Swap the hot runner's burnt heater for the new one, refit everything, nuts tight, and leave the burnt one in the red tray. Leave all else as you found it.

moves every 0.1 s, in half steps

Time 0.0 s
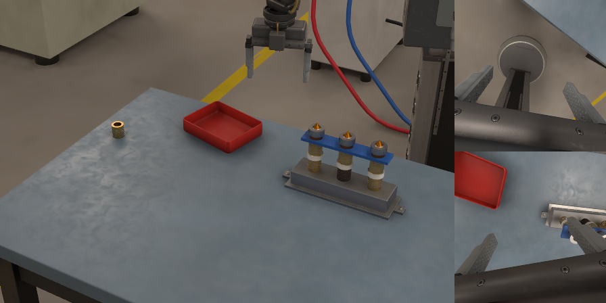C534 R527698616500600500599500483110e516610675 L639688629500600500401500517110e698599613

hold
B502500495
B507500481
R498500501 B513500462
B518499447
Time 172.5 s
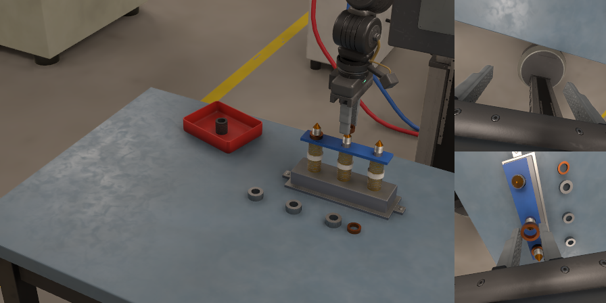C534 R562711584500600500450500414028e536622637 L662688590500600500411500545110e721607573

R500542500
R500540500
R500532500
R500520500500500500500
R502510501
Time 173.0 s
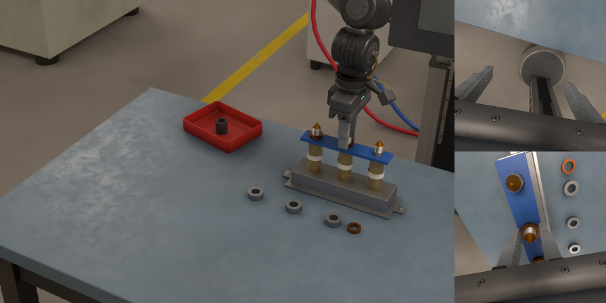C534 R562719584500600500450500414028e534627635 L662688590500600500411500545110e722607573

R502504501
R500500500500500500516
hold
hold
hold
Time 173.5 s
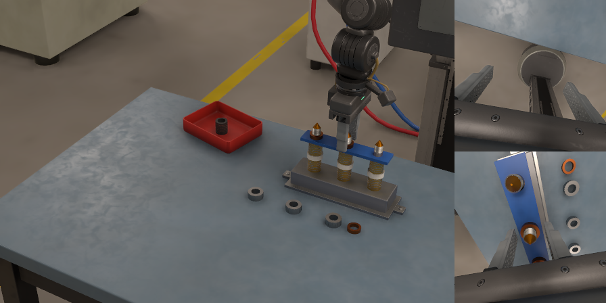C534 R562719584500600500450500414044e534628635 L662688590500600500411500545110e721607573

hold
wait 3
R500488500500500500507
R500474500
R500454496
R502442489
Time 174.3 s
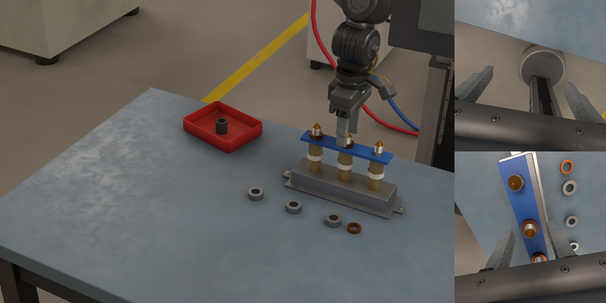C534 R562714584500600500450500414051e535625636 L662688590500600500411500545110e721607573

R504446479
R503462466
R503484452500498500500
R503506440
R506532428
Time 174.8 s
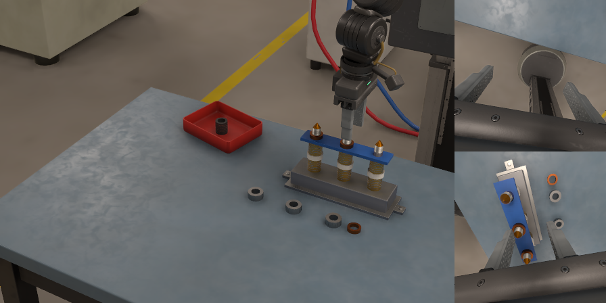C534 R563707573500600500450500413051e544622631 L662688590500600500411500545110e721607573

R508554422
R507574423500498500500
R505588434
R503598452499498502500
R503600466
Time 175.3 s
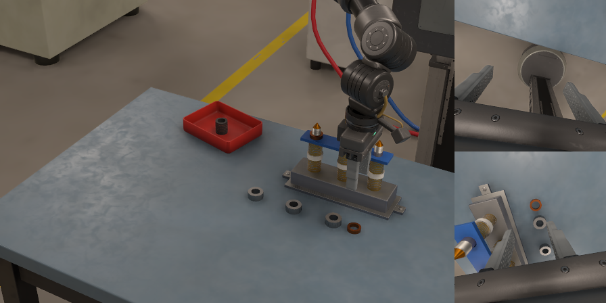C534 R565726556500600501451501413051e560640617 L662688590500600500411500545110e721607573

R501596479497498501500e520584477
R500582488
R499564494
R498540499
R500518500
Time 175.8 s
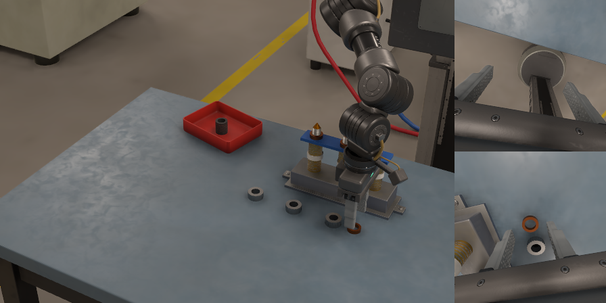C534 R565744553500600500452500412051e563656614 L662688590500600500411500545110e721607573

R500504500500500500500
hold
hold
R499510502
R499518502
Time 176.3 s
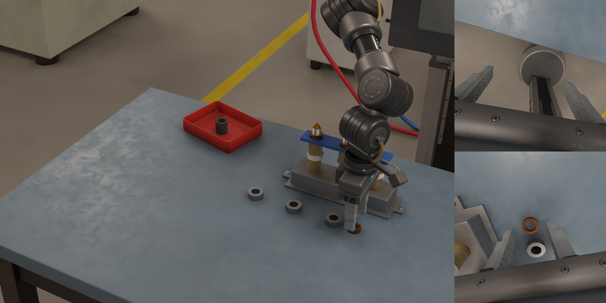C534 R565746553500600500452500412051e564657613 L662688590500600500411500545110e721607573

R500522500
R501522498
R500516500e503518499
R500510500e501516498
Re501510498
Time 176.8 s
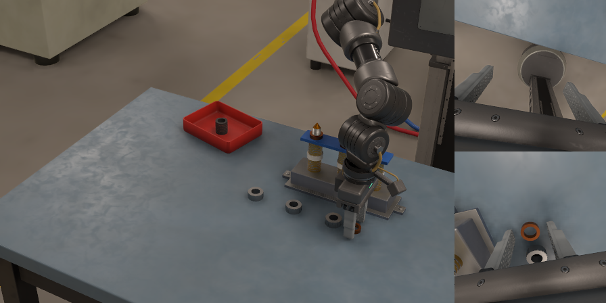C534 R565751553500600500452500412051e564661613 L662688590500600500411500545110e722607573

hold
hold
R502500501500500500471
hold
hold
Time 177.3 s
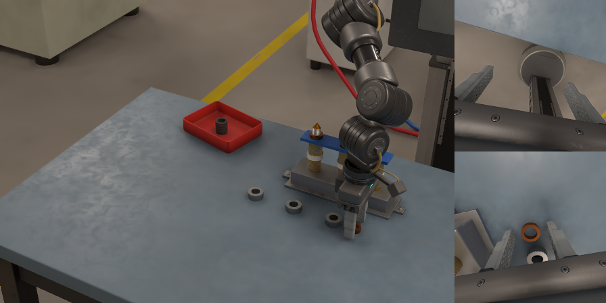C534 R565751553500600500452500412048e564662613 L662688590500600500411500545110e721607573

hold
hold
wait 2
R499500502500500500492
hold
hold
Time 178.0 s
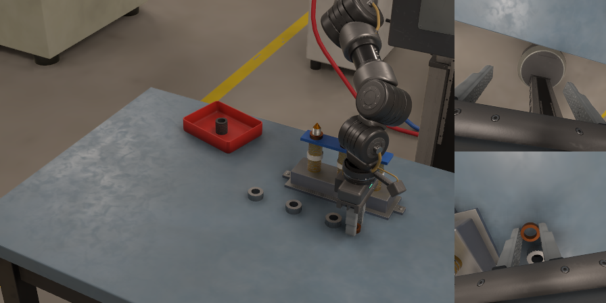C534 R565751553500600500452500412028e564662613 L662688590500600500411500545110e721607573

hold
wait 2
R500486500
R500470500
R500444500
R502424501
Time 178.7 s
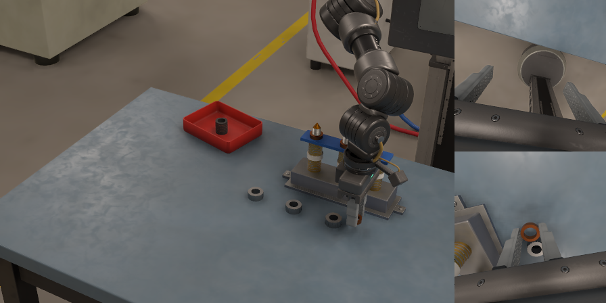C534 R565743553500600500452500412028e563657613 L662688590500600500411500545110e721607573

R502402504
R506392513
R510386521
R515394531
R524406544e474414536
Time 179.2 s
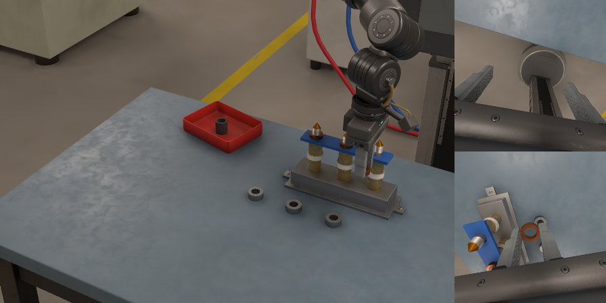C534 R568715558500600499452499412028e560637618 L662688590500600500411500545110e721607573

R531422556e474416540
R536440566e469426544
R538462570
R531486558
R523506541
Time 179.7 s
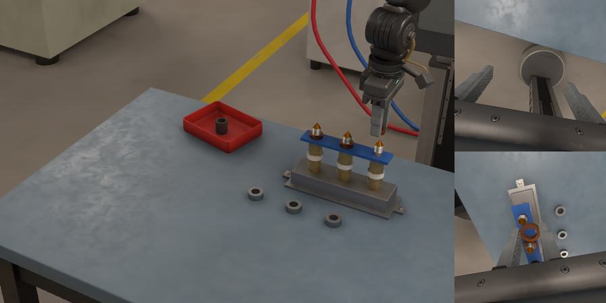C534 R576704573500600499452499412028e551621629 L662688590500600500411500545110e722607573

R514522523
R507528512
R504518505
R502506501
R500500500
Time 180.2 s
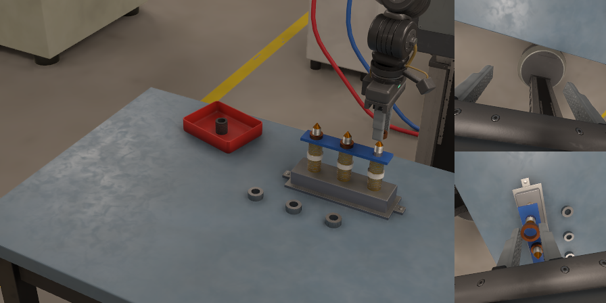C534 R578708576500600500452500412028e549623629 L662688590500600500411500545110e722607573

hold
R500502500
R500510500
R500520500
R499532502
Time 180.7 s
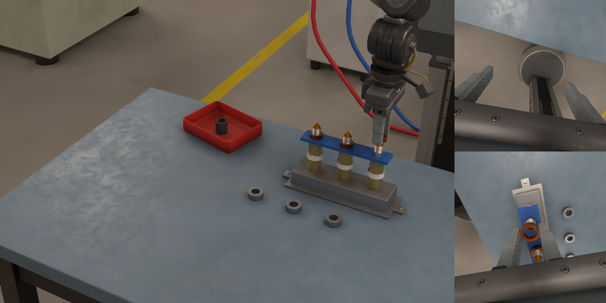C534 R578711576500600500452500412028e548624628 L662688590500600500411500545110e722607573

R499542502
R500540500
R499532502
R500520500
R500510500
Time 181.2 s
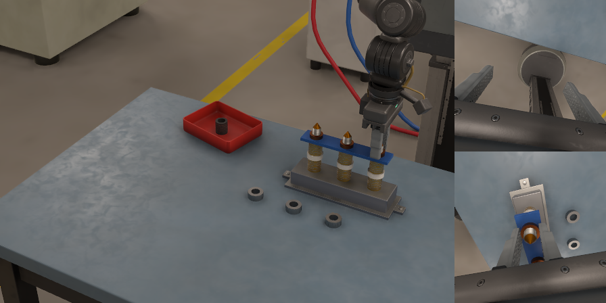C534 R578720576500600500452500412028e547630626 L662688590500600500411500545110e722607573

hold
R499502502500500500516
hold
hold
hold
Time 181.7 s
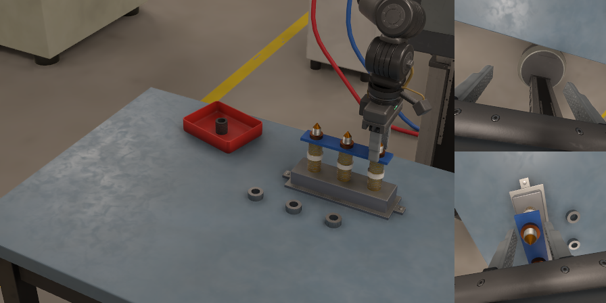C534 R578720576500600500452500412044e547630626 L662688590500600500411500545110e722607573

hold
hold
R500486500500500500512
R498468499500498500500
R496446495500494500500
R491434492500490500500
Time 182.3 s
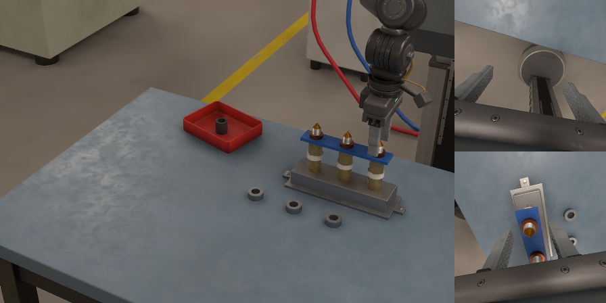C534 R577714575500600500454500411056e548626627 L662688590500600500411500545110e722607573

R481436485500490500500
R471452479500490500500
R457476467500488500500
R446498458500486500500
R441522455500484500500
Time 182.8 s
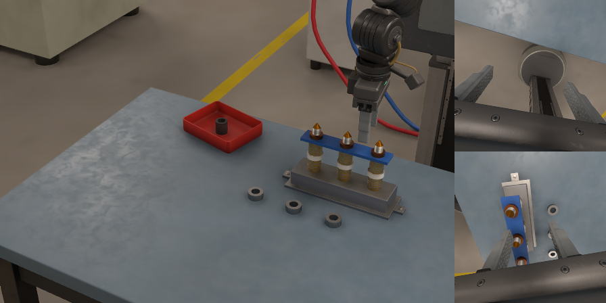C534 R568704568500600500464500407056e552622628 L662688590500600500411500545110e721607573

R441544455499484502500
R450568463499484502500
R460588469499482502500
R473604480500480500500
R481612485500480500500e491584477
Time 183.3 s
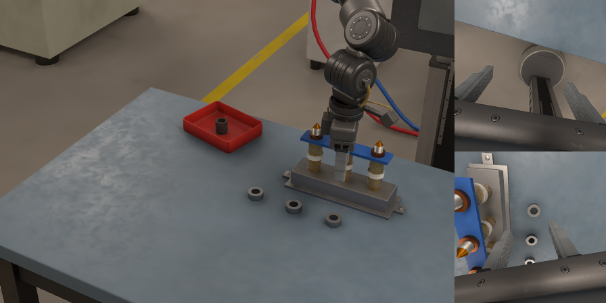C534 R556722559500600500479501402056e554636621 L662688590500600500411500545110e721607573

R490604493499482502500
R497588498499486502500
R500562500500490500500
R502540501
R502520501
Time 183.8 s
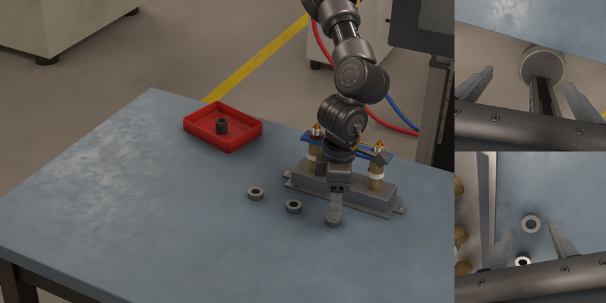C534 R555742558500600501490501400056e553650618 L662688590500600500411500545110e721607573

R500506500497500501500
hold
hold
R500510500
R500520500
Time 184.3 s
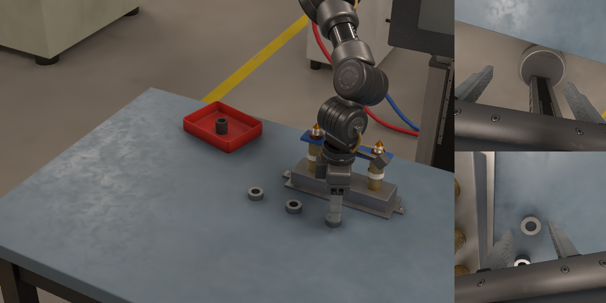C534 R555744558500600500491500400056e552651618 L662688590500600500411500545110e721607573

R500530500
R500530500
R500522500e504526498
R500512500e498522499
R500504500
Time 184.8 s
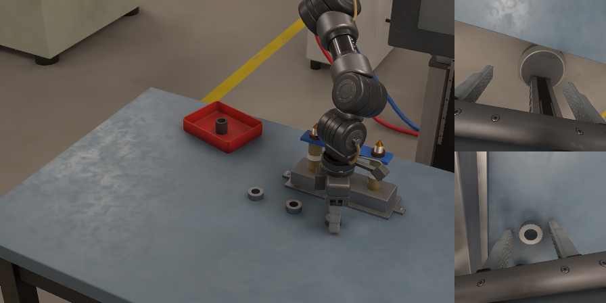C534 R555751558500600500491500400056e552657617 L662688590500600500411500545110e721607573

hold
hold
R500500500500500500470
hold
hold
hold
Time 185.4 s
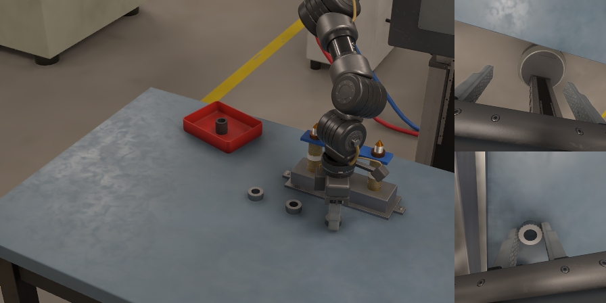C534 R555751558500600500491500400033e552657617 L662688590500600500411500545110e721607573

hold
hold
R500500500500500500493
R500500500500500500504
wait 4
R500486500
R502470501
R501448503500490500500
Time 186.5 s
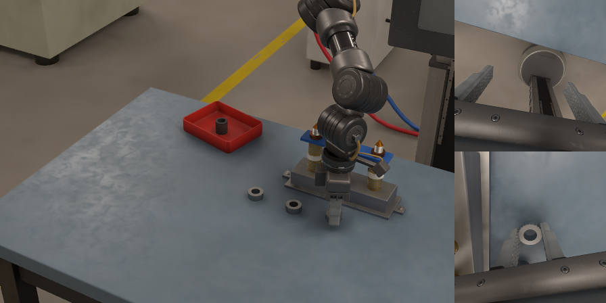C534 R555747558500600500491500400032e552655617 L662688590500600500411500545110e721607573

R501428503500480500500
R503406502500468500500
R508396505501462498500
R517392514503458499500
R526398522502458501500
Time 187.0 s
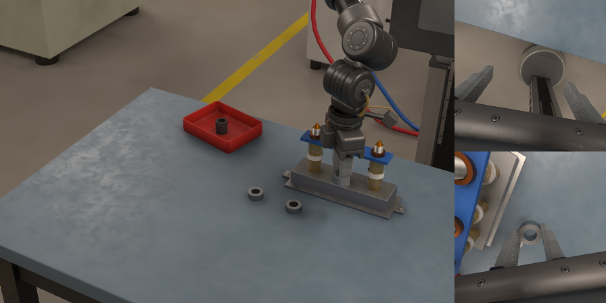C534 R558722560500600500523500403032e553637621 L662688590500600500411500545110e721607573

R537410531500458500500
R549426539500460500500
R561446546501462498500
R565462551503464499500
R561480546501470498500
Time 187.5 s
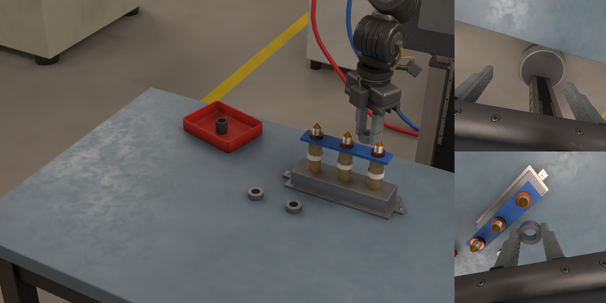C534 R572706571500600500555500417032e553619629 L662688590500600500411500545110e721607573

R550494537500478500500
R530508524500488500500
R516514513
R507512504501498498500
hold
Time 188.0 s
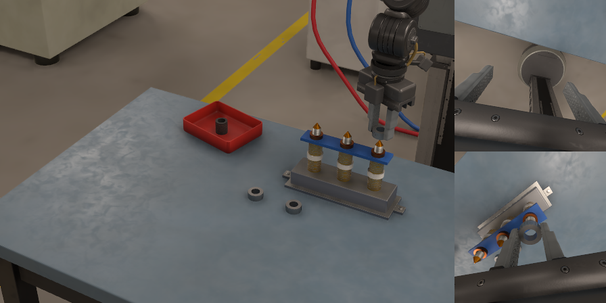C534 R578708576500600500562500422032e552617630 L662688590500600500411500545110e721607573

R500500500
hold
R500502500
R500512500
R500524500
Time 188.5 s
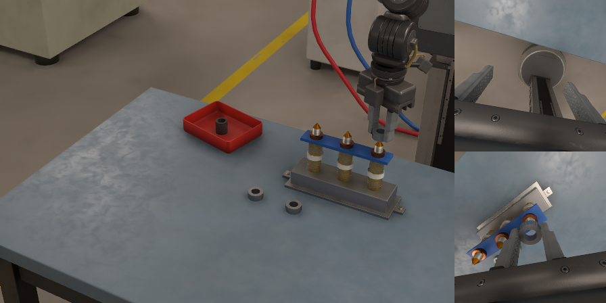C534 R578710576500600500562500422032e552618630 L662688590500600500411500545110e721607573

R500534500
R499536502
R499528502
R500516500
hold
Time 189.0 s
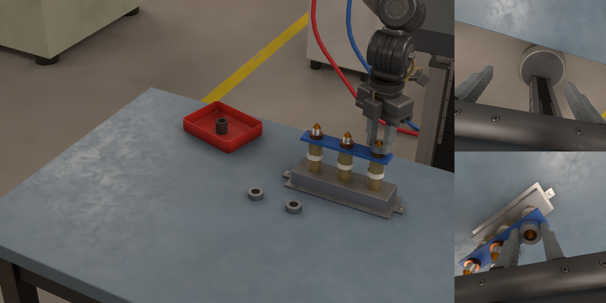C534 R578716576500600500562500422032e551622628 L662688590500600500411500545110e721607573

hold
hold
R499500502500548500500
R500500500500596500500
R500500500500618500500
R500500500500618500500
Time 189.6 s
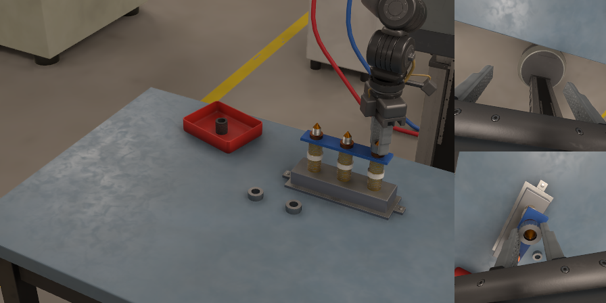C534 R578716576500600500523500403032e549626627 L662688590500600500411500545110e721607573

R499500502500618500500
R499500502500620500500e494512498
R499500502500618500500
R499500502500618500500e500500500
R499500502500618500500e503496499
